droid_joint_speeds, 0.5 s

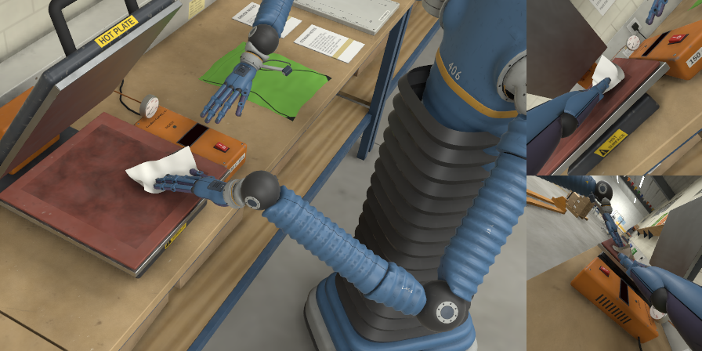R joints 85 69 -108 126 -142 22 -137, 598 -229 940, 23 22 -95, 69 65 31, 31, tips 62 120 84, 27 161 111, 4 173 117, -18 163 112. L joints 34 28 -32 103 -130 63 172, 761 103 924, 19 -18 -96, -67 69 -27, 30, tips 62 -120 84, 27 -160 113, 3 -171 118, -18 -163 112. Torso joints 457. Camera 1072 1243 2157, -27 -68 -68, -95 28 11

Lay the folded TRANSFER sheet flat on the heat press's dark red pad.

[0.00, -0.01, 0.00, 0.00, 0.00, 0.01, 0.00, 0.73, 0.000, 0.000, 0.000, 0.000, 0.000, 0.000, 0.000, 0.000, 0.000, 0.000, 0.000, 0.000, -0.28, -0.46, 0.44, 0.16, -0.57, 0.35, -0.02, 0.75, 0.000, 0.000, 0.000, -0.001, 0.000, -0.001, 0.002, -0.003, -0.001, 0.000, 0.000, 0.000, 0.000]
